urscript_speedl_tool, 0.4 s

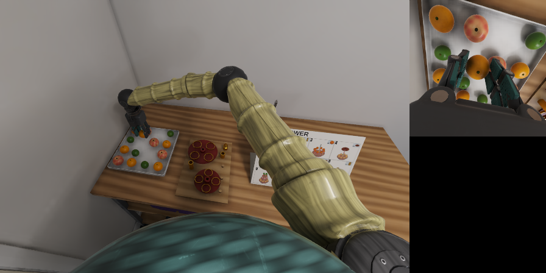R -345 717 640, 0 100 1, 98 0 -22, 45. Base. Head -13 50. Camera 812, 0 76 65, 100 0 0

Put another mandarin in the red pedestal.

speedl(in_tool([0.107, 0.222, -0.062, 0.01, -0.01, 0.67]), a=5)
rq_move(163)
set_base([0.000, 0.000, 0.000])
set_head([0.00, 0.00])
